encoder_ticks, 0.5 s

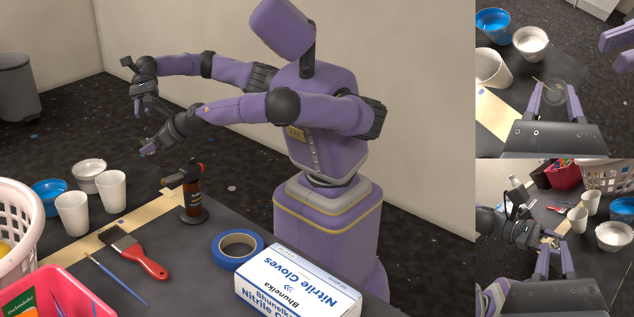R joints -42 82 74 101 144 -55 -44, 423 -291 175, 63 72 -30, 69 -69 -22, 17. L joints 133 -11 -114 77 81 -21 -131, 452 -240 105, 40 -72 -58, -87 -49 0, 35. Torso joints 71. Camera 1105 794 792, -58 -63 -52, -72 70 -4
1573,2979,2893,3199,3692,1421,1543,17,3561,1920,748,2929,2965,1815,561,35,71

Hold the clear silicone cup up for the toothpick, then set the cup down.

1587,2970,2899,3187,3688,1390,1549,17,3561,1920,748,2929,2965,1814,561,34,71
